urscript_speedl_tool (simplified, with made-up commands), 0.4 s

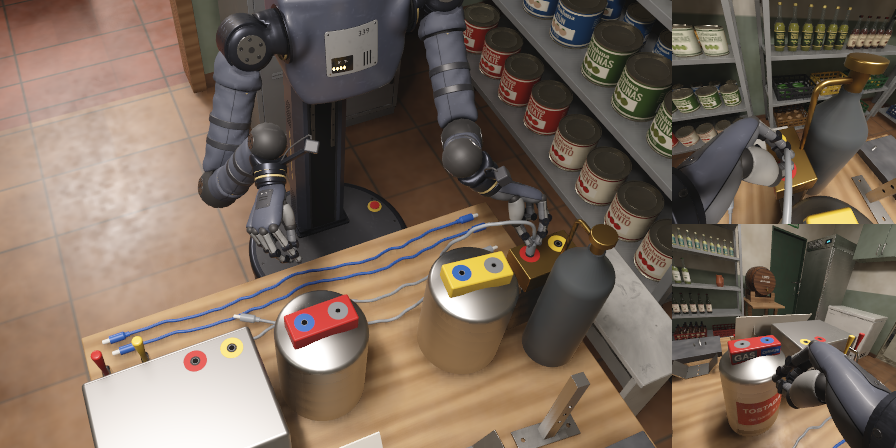R -69 1112 765, 41 80 -45, -38 -29 -88, 0, tips 16 47 121, 25 52 126, 4 48 125, -10 41 60, -22 40 55. L 390 1117 811, 25 79 -56, -91 0 -40, 3, tips 15 -39 124, 23 -52 124, 7 -62 125, -10 -40 65, -22 -39 58. Base. Camera 2165, 1 80 60, 100 -1 0

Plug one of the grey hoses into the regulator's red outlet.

right: speedl(in_tool([0.000, 0.000, 0.000, 0.00, 0.00, 0.00]), a=5)
right: rq_move(255)
right: set_thumb([0.000, 0.000, 0.000])
right: set_index([0.000, 0.000, 0.000])
right: set_middle([0.000, 0.000, 0.000])
right: set_ring([0.000, 0.000, 0.000])
right: set_little([0.000, 0.000, 0.000])
left: speedl(in_tool([0.000, 0.000, 0.000, 0.00, 0.00, 0.00]), a=5)
left: rq_move(255)
left: set_thumb([0.008, -0.027, -0.030])
left: set_index([-0.003, 0.014, -0.009])
left: set_middle([-0.003, 0.018, -0.012])
left: set_ring([0.000, 0.000, -0.007])
left: set_little([0.001, 0.000, -0.006])
set_base([0.000, 0.000, 0.000])
